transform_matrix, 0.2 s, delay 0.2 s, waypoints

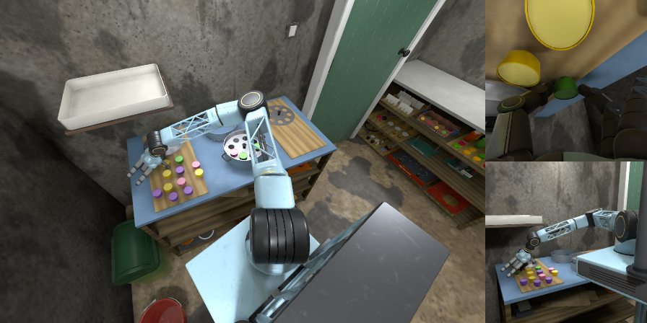R 817 182 41, 40 28 -87, -36 92 13, 43, tips 0 -35 176, 30 122 160, 0 32 178, -30 124 158. Camera -1 158 919, 48 -37 -80, -61 -79 0
matrix: -0.840 -0.364 0.403 0.817 -0.266 0.922 0.280 0.182 -0.474 0.128 -0.871 0.041; gripper: 0.043; thumb: 0.000 -0.035 0.176; index: 0.030 0.122 0.160; middle: 0.000 0.032 0.178; ring: -0.030 0.124 0.158

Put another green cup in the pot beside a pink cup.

matrix: -0.841 -0.371 0.395 0.811 -0.273 0.920 0.282 0.174 -0.468 0.129 -0.874 0.091; gripper: 0.027; thumb: 0.000 -0.031 0.175; index: 0.030 0.117 0.163; middle: 0.000 0.026 0.176; ring: -0.030 0.111 0.168
